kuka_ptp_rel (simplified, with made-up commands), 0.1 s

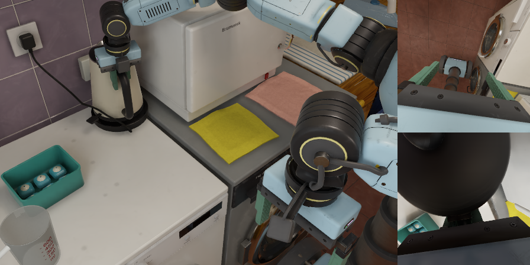R joints -41 109 11 58 111 -71 -101, 353 -731 167, -3 -14 -99, -97 24 0, 24. L joints 109 1 -91 62 108 -98 63, 486 -37 326, 0 0 -100, 0 -100 0, 110. Torso joints 331. Camera 792 105 812, -49 -56 -67, -76 66 1

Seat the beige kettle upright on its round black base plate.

R: PTP_REL {A1 -0.06, A2 0.02, A3 0.03, A4 -0.04, A5 0.03, A6 0.01, A7 -0.02}
R: GRIP(0.5)
